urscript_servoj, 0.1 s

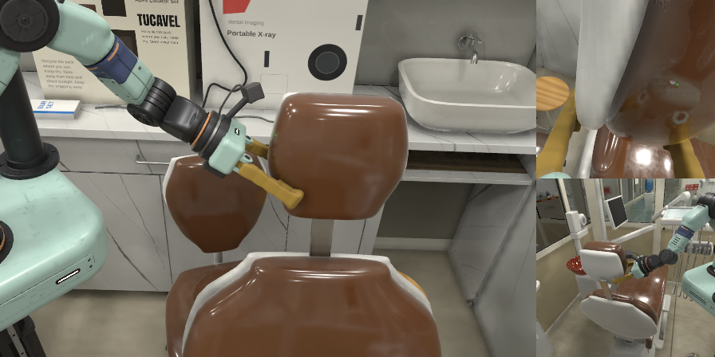R joints -81 30 116 66 -39 -47, 253 392 1221, 66 55 -50, 70 -69 17, 85. Torso joints 950. Camera 618 -46 1678, -53 57 -63, 71 71 5
servoj([-1.4201, 0.5223, 2.0315, 1.1453, -0.6829, -0.8185])
rq_move(37)
set_torso([0.950])

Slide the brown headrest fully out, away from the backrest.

servoj([-1.4433, 0.4852, 1.9876, 1.2425, -0.6681, -0.9317])
rq_move(59)
set_torso([0.951])
